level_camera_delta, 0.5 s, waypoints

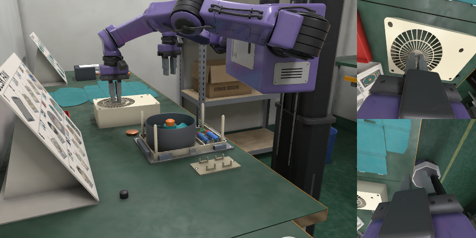R -42 245 1361, 0 100 0, 75 0 67, 31. L -226 286 1061, 0 100 0, 94 0 34, 11. Base. Camera 1163, 0 32 95, 100 1 0

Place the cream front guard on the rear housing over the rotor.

R499500500500500500500 L536440455500500500489 B500500500
